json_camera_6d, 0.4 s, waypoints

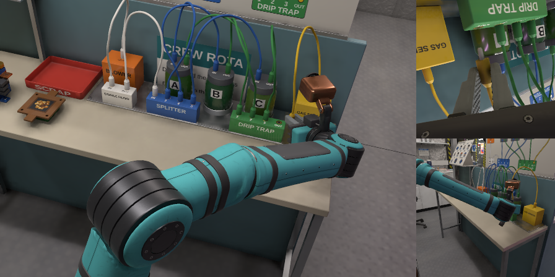R 229 -52 1183, -32 -41 85, -95 17 -28, 14. Camera 860, 7 -74 -67
{"arm": {"position": [0.229, -0.052, 1.183], "rotation": [0.029, 0.898, 0.440, -0.946, 0.166, -0.277], "gripper": 0.014}}

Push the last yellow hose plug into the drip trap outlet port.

{"arm": {"position": [0.214, -0.075, 1.232], "rotation": [0.023, 0.886, 0.462, -0.939, 0.178, -0.294], "gripper": 0.000}}
